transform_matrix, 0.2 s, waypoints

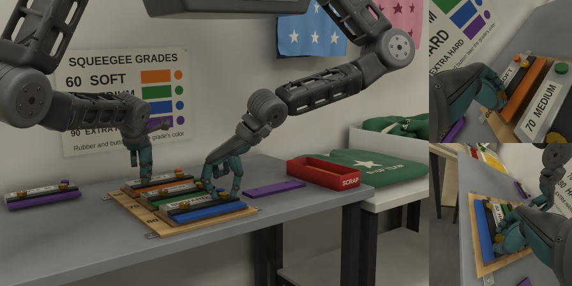R 52 -18 902, 0 -1 -100, 68 73 0, 28, tips 15 25 124, 24 68 126, 6 69 126, -10 42 57. L 289 67 902, 0 1 -100, -85 52 0, 18, tips 16 -30 124, 23 -63 125, 6 -62 125, -10 -40 62. Base. Camera -773 578 1236, 80 -56 -21, -58 -82 -3
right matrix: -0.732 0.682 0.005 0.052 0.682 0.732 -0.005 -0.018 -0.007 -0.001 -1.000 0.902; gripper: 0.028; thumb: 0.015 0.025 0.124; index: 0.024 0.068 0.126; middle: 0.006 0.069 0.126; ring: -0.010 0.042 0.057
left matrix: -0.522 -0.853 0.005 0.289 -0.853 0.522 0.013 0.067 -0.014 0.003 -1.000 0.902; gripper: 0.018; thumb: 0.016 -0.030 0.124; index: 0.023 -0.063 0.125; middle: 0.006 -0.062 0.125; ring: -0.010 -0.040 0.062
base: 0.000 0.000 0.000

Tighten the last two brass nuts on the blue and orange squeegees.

right matrix: -0.999 -0.033 0.002 0.051 -0.033 0.999 0.001 -0.017 -0.002 0.001 -1.000 0.902; gripper: 0.030; thumb: 0.015 0.024 0.124; index: 0.024 0.071 0.126; ring: -0.010 0.040 0.066
left matrix: -0.969 -0.247 0.003 0.288 -0.247 0.969 0.008 0.067 -0.005 0.007 -1.000 0.903; gripper: 0.003; thumb: 0.016 -0.040 0.121; index: 0.023 -0.060 0.124; middle: 0.006 -0.058 0.123; ring: -0.010 -0.040 0.058
